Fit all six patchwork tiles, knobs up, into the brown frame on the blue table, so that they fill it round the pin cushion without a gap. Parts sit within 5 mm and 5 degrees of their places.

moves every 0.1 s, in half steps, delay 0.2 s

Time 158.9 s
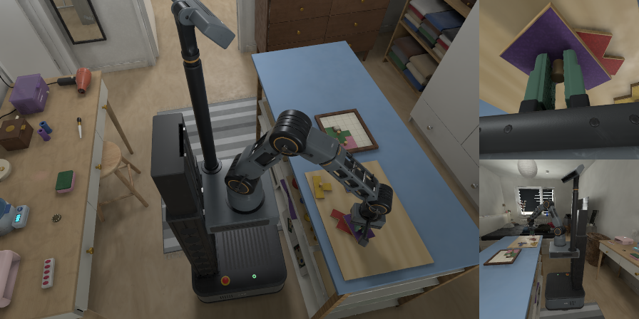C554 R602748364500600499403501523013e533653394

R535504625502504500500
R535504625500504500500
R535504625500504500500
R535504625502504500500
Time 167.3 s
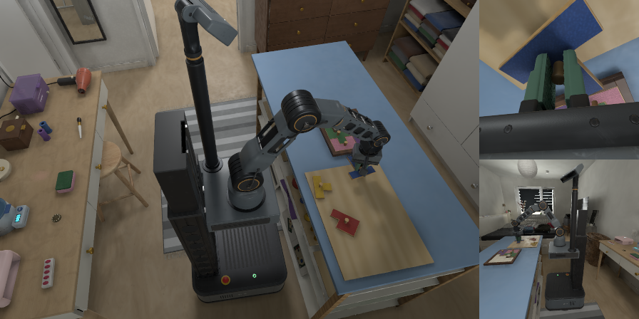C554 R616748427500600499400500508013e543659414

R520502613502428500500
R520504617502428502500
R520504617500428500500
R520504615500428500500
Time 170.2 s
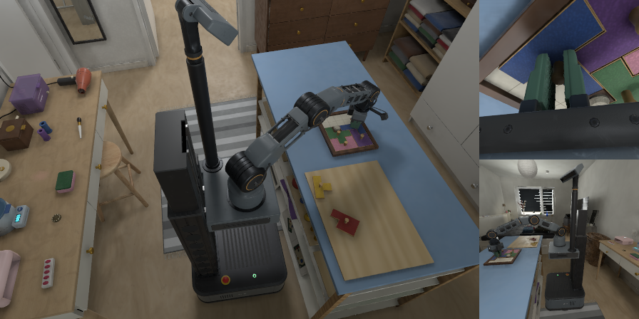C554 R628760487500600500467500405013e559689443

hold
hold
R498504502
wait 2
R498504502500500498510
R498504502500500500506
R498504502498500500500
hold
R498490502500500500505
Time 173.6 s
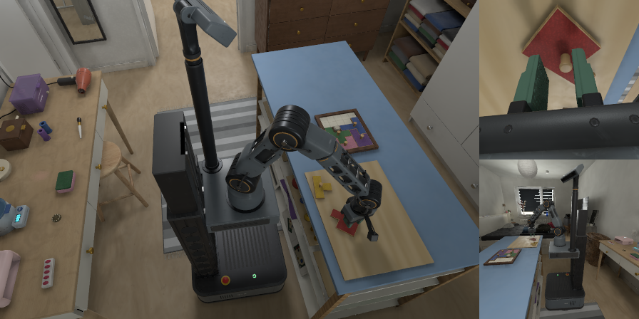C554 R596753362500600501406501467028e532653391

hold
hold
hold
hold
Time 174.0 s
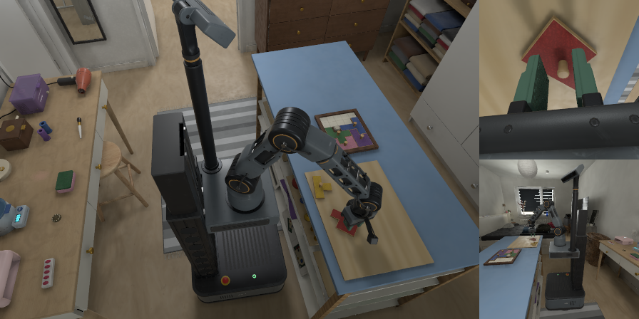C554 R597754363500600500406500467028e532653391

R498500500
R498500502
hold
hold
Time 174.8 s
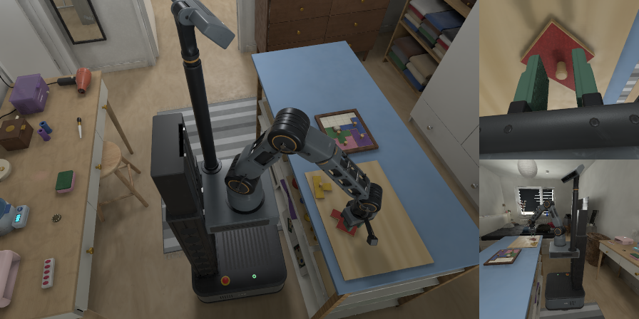C554 R596753362500600500406500467028e532653392

R491534531500502500472
R492532521
R497522510
R498512504
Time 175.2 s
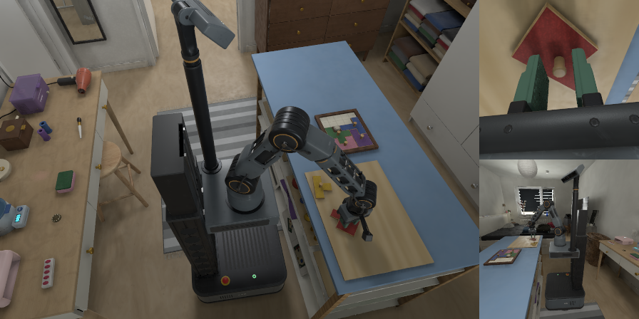C554 R594759368500600500405500468028e533653393

hold
hold
hold
hold
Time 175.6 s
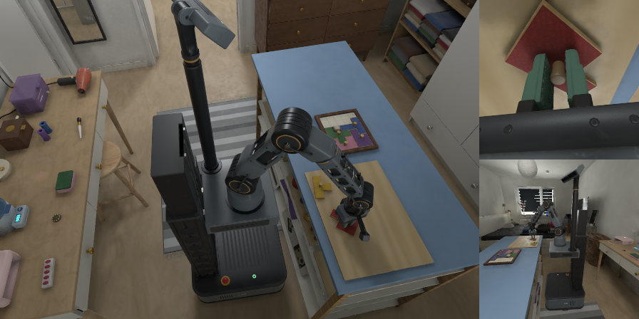C554 R594761368500600500405500468014e534654393

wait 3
R500502504
R503502506
R503502508
hold
hold
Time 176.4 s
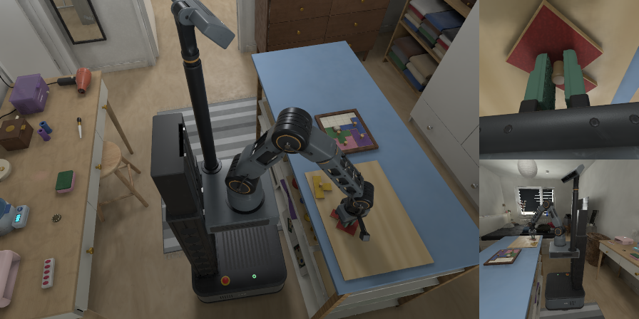C554 R595761369500600500405500468013e534654393

R500482504
R501462510498502500500
R502446540498516500500
R506442574500532500500
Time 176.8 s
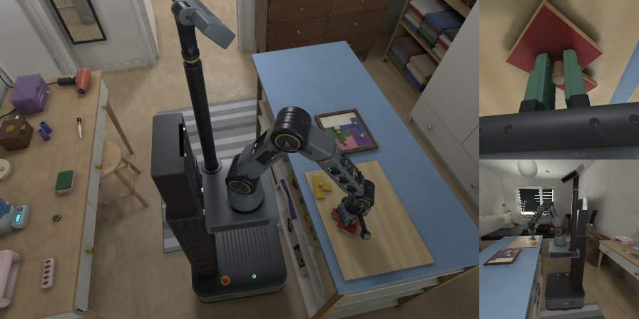C554 R595757369500600500405500468013e532653394

R507460604500550502500
R508486622500564502500
R509502630500570502500
R510504632502572500500
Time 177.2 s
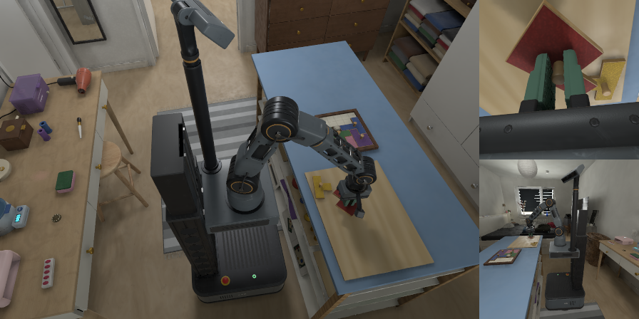C554 R596748389500600499400500503013e526650401

R509504630502572500500
R509504630502572500500
R509504630502572500500
R509504630502572500500
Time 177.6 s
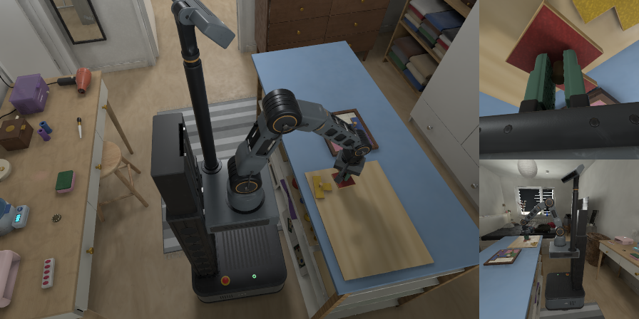C554 R598748417500600500416500554013e529651409

R509504628500572500500
R509502624500572500500
R506502622502572498500
R504500620502572498500
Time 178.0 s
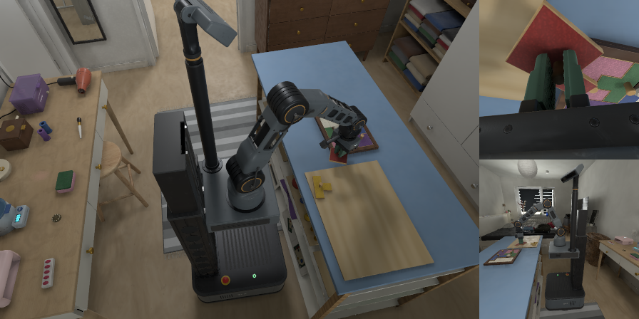C554 R600748446500600500456500590013e533654419

R505500622502572498500
R507504628502572498500
R509506626502570498500
R508508618502566498500
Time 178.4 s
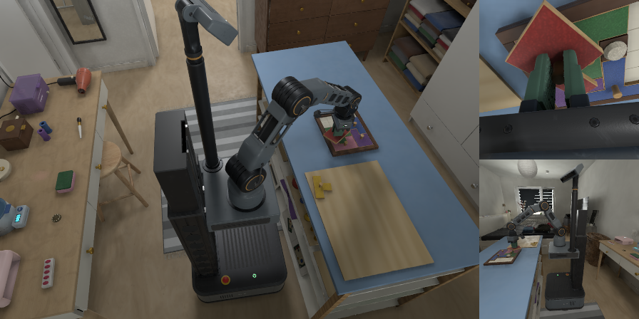C554 R602748473501600500508500600013e538661431

R506520598502554498500
R506532574500538500500
R502536542500520500500
R500532518
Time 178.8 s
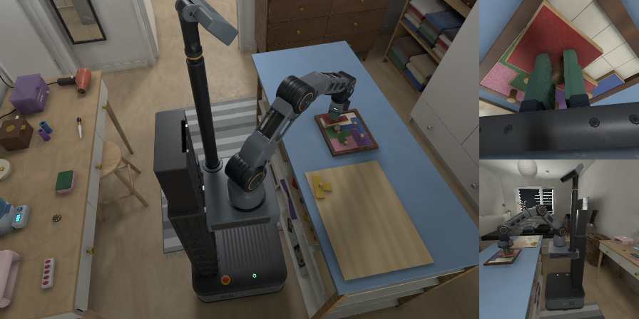C554 R603752495501600499548500588013e543671443

R499518506
R498508502
hold
hold
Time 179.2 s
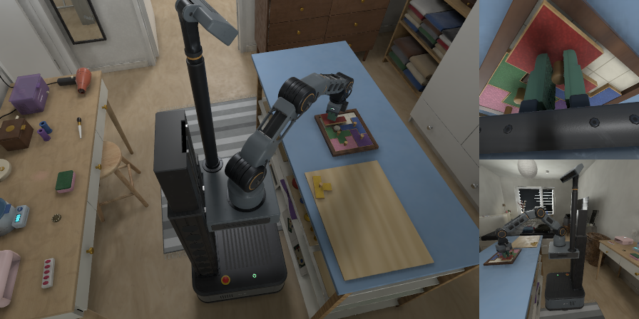C554 R603755496502600500549499587013e544674445

R500502502
R500504500
R500508500
R500510500
R498512500
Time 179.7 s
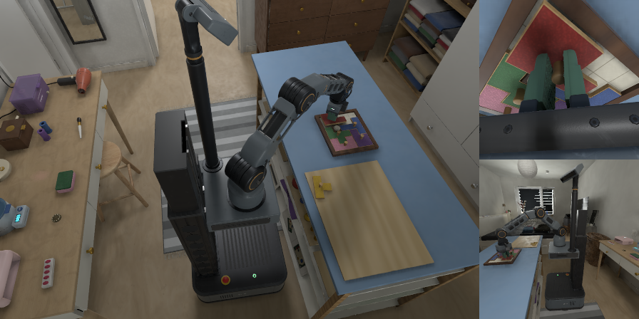C554 R603756495502600500549499587013e545674445

R498512502
R498512502
R496512500
R494510499
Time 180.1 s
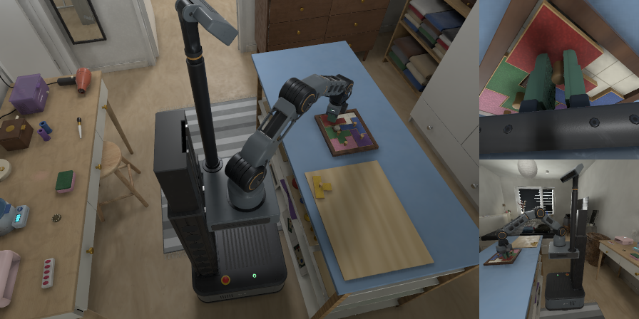C554 R604758495502600500549499587013e545675445

R496508500
hold
R498504502
R498504502
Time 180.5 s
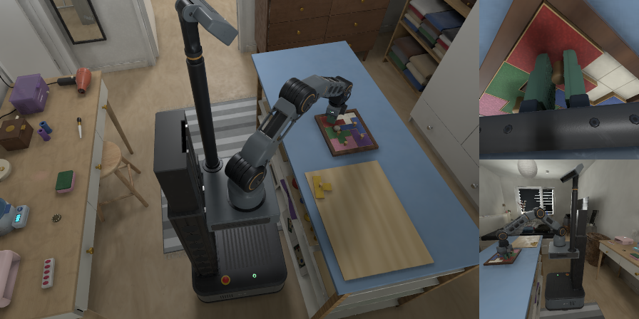C554 R603760495502600500549499587013e545675445

hold
hold
R498504502500502500510
R498504502500502500506
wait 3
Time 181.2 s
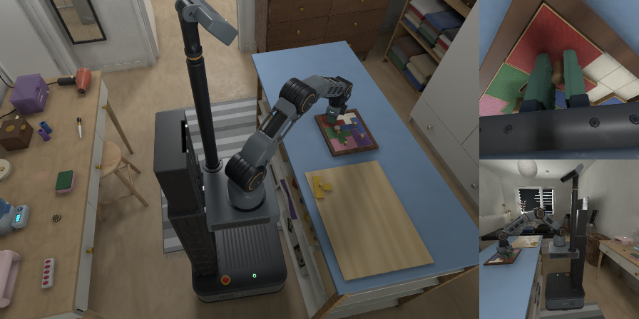C554 R603760495502600500550499587013e545675445

hold
R498490502500500500509
R498470502
R490456477500500502500
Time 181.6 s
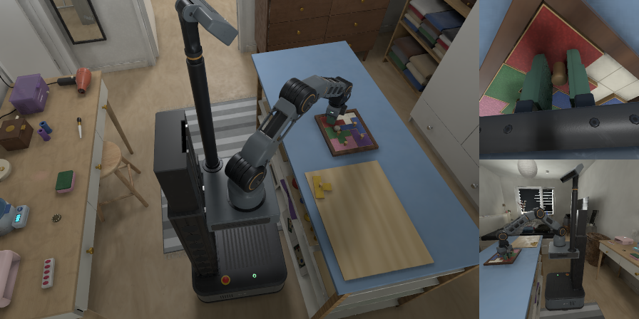C554 R603760495502600500550499587019e545675445

R473458434502500504500
R462472399503500506500
R454488382503500506500
R451500378503500508500
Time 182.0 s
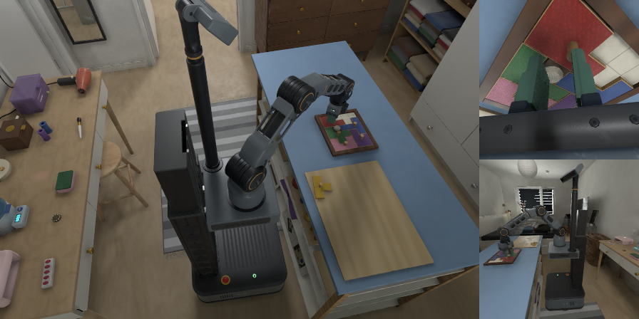C554 R600751485500600501550499587028e539664436

R451504376503500508500
R453506376503502508500
R453506376503502508500
R451504374503500508500
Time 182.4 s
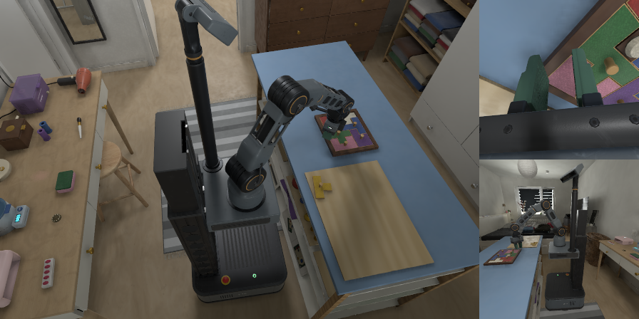C554 R590751458495600504550499587028e530654421

R451504376501500508500
R451504378501500508500
R454506380503500508500
R460504400503500506500
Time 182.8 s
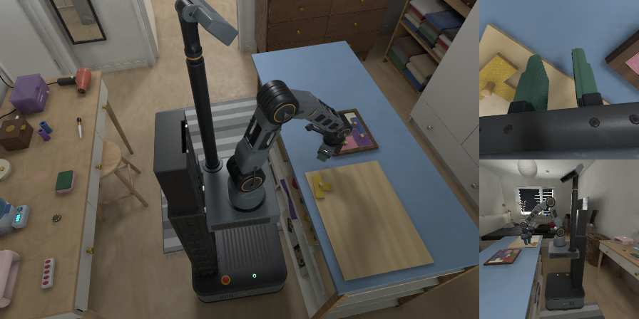C554 R580752431489599507550499586028e521648409

R471504429500500504500
R482502462
R493502489498500502500
hold
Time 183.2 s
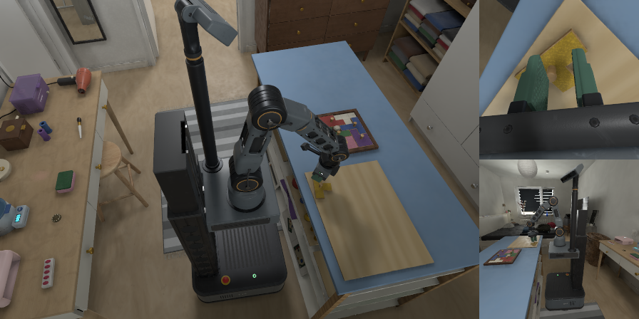C554 R573753411486599510550499586028e515647404

R503504508
hold
R507506505
R512512497
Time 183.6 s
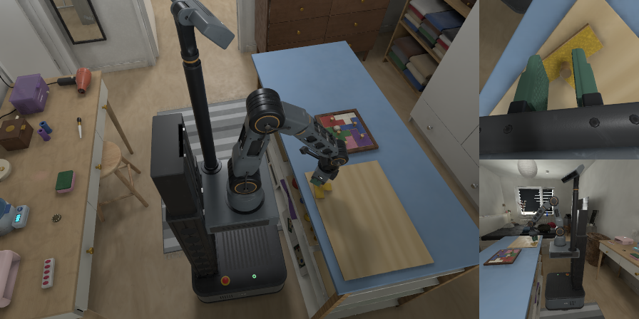C554 R572752410485598509551499586028e517647405

R515522490
R515532488
R511532493500502500472
R504526498
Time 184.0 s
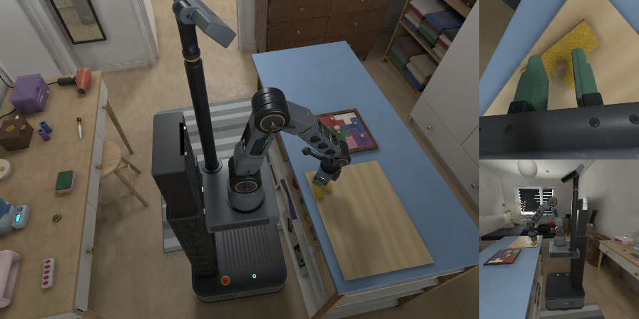C554 R575756409485598509550500586028e522649405

R498516500
hold
hold
R498500500
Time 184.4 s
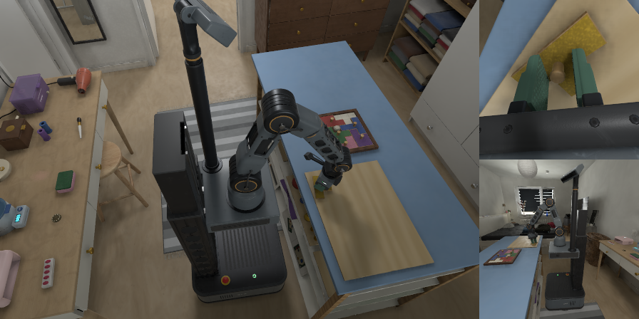C554 R577761408485598509551500586024e525650404

hold
hold
hold
hold
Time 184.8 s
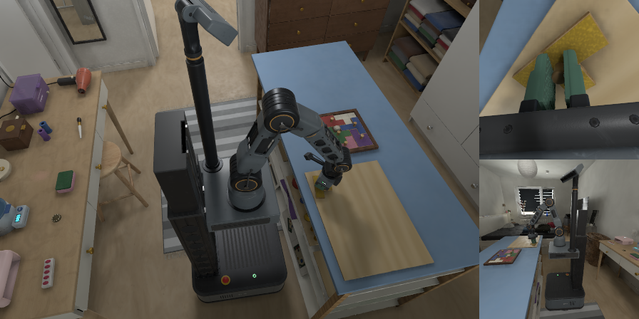C554 R577761408485598509551500586013e525650404

hold
hold
R498480504
R503458512
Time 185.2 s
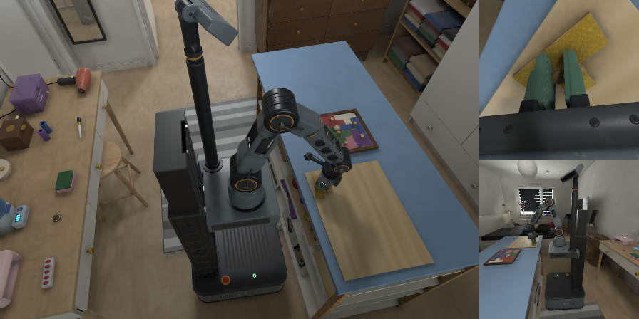C554 R577760408485598509551500586013e525650404

R516444541498512500500
R532444573498526500500
R545464602500538500500
R554490619500548500500
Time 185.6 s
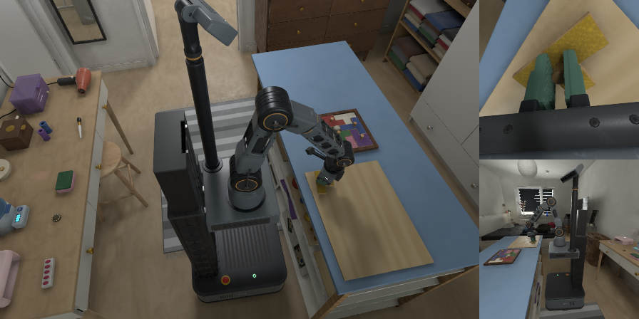C554 R579751413486599509557500582013e520648406

R559504627500552500500
R560506631502552500500
R560506631502552500500
R561508628500552500500
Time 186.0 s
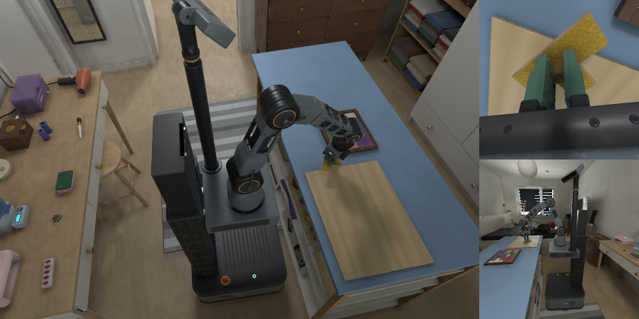C554 R590747437490599514582500558013e530652414

R561506624500552500500
R559504621502552500500
R556502617502552498500
R554498611502552498500
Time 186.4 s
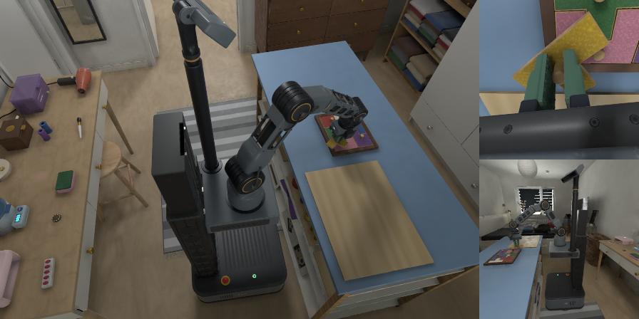C554 R604748465495598516597501523013e541661426

R553498609504552498500
R552508613502550498500
R544524594502540498500
R533536567502528498500
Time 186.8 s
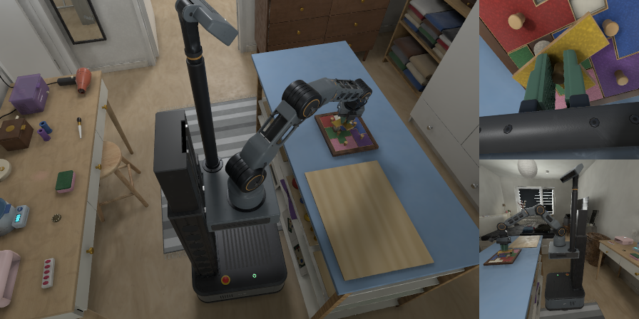C554 R616747490502598518599501484013e549674439

R520538538502514498500
R508534517
R500522504500502500500
hold
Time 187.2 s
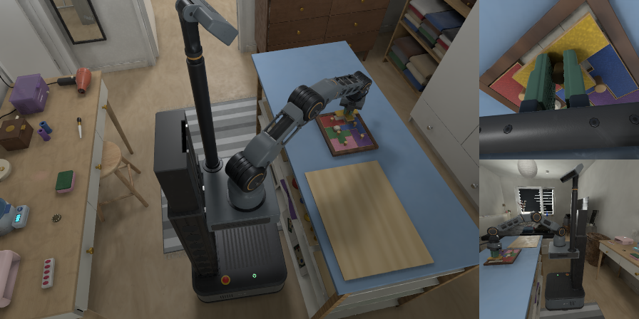C554 R622754503505598518595501468013e554684445

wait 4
R498502500
hold
hold
hold
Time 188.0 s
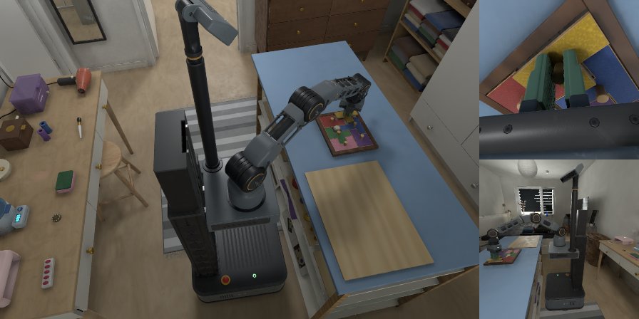C554 R622755503505598518594501467013e554685446

R498504500
R498506500
R496508500
R496508500500500498500
R498506502
hold
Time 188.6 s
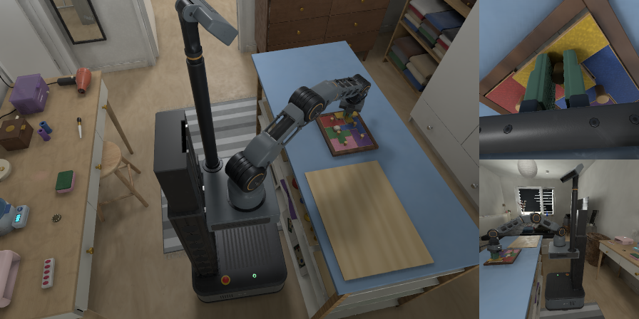C554 R622757502505598518594501467013e554684445

hold
hold
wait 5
R498506502
R498510502
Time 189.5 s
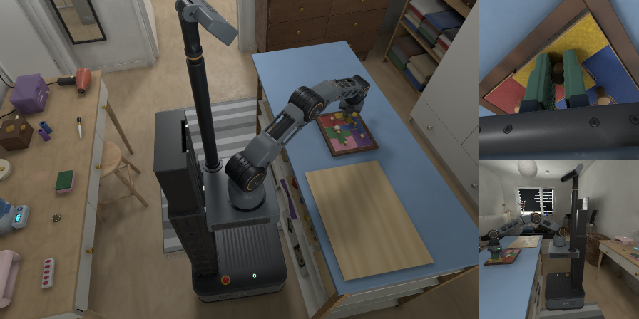C554 R622757503506598518594500467013e554684446

R498510500
R498510500
R498508502
R498508502
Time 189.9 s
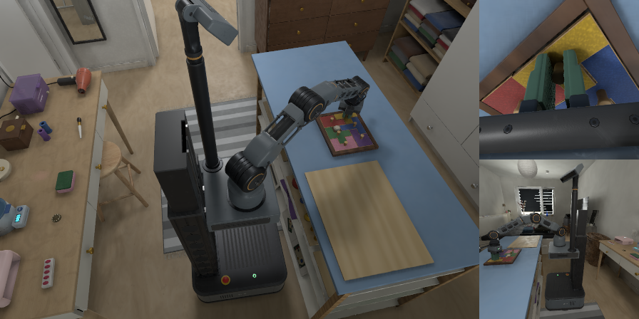C554 R622758503506598518594500467013e554685446

hold
hold
R498502500500500500510
R498502500500500500506
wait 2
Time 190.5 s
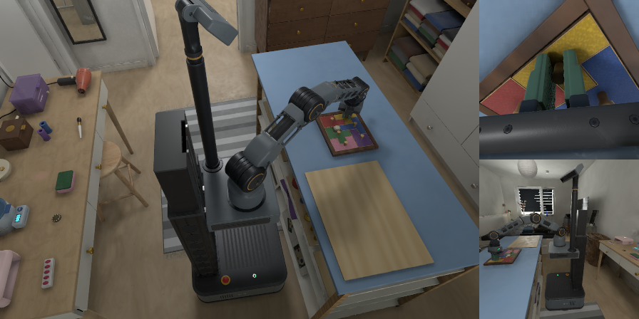C554 R622759503506598518594500467013e554685446

hold
hold
R498490502500500500509
R498470502
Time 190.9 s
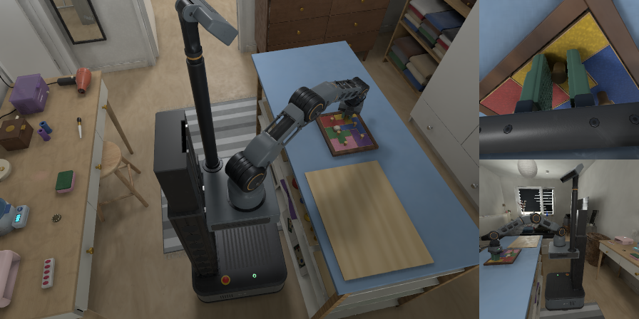C554 R622759502506598518594500467019e554685446

R485444493
R465424475
R441422454500500500540
R423438438498500500540
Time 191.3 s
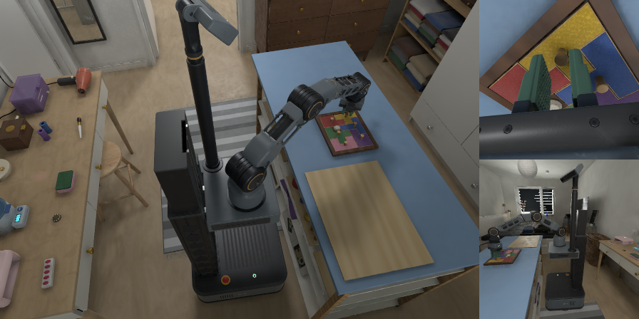C554 R619748500506598519594500467028e550677442

R423458440498500500533
R441474458
R468488477
R487498491
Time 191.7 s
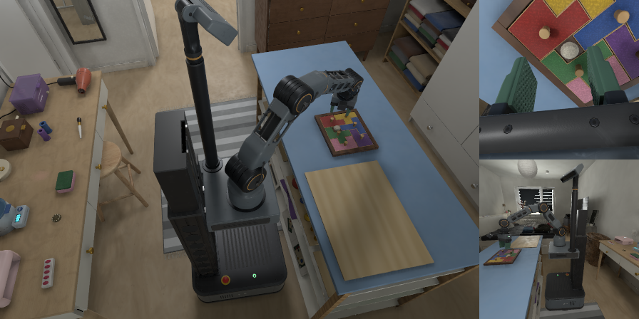C554 R604737488507598519594500467064e537661432

hold
hold
hold
hold
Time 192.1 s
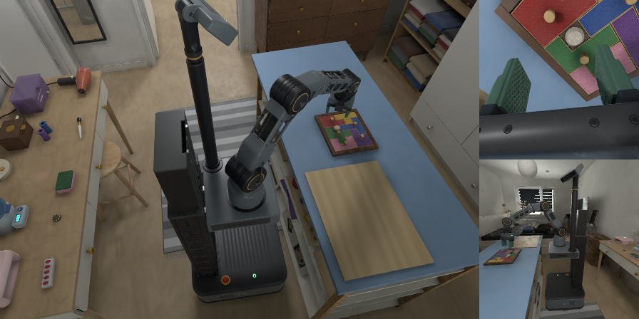C554 R603737486506598518594500467070e536659431

hold
R496500504
hold
hold
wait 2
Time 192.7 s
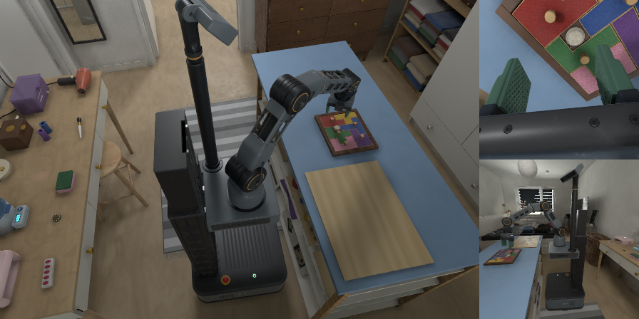C554 R603737486506598518594500467070e536659431

hold
hold
hold
hold
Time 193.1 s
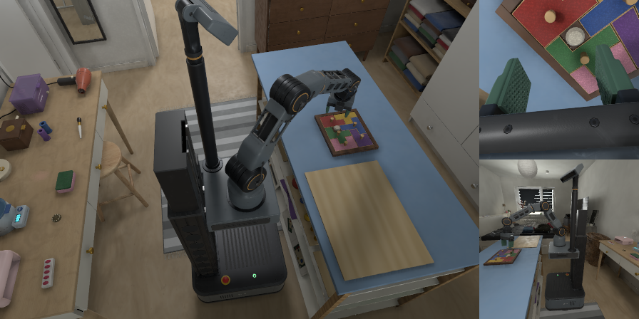C554 R603736486506598518594500467070e536659431

hold
hold
